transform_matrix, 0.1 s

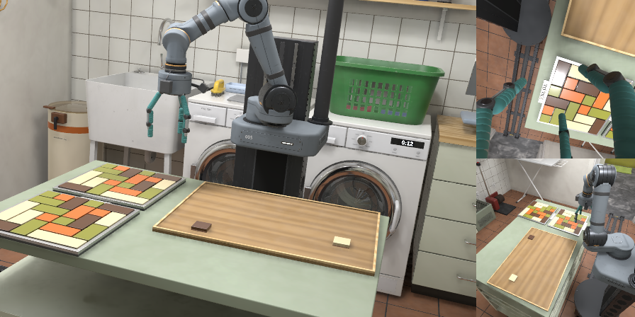R 339 -221 144, -1 0 -100, 50 86 -1, 114. Camera 1891 456 573, -92 -27 -27, -31 95 9
matrix: -0.865 0.502 -0.006 0.339 0.502 0.865 -0.003 -0.221 0.004 -0.006 -1.000 0.144; gripper: 0.114

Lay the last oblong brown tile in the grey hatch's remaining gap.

matrix: -0.864 0.503 -0.014 0.319 0.503 0.864 0.004 -0.221 0.014 -0.003 -1.000 0.174; gripper: 0.128
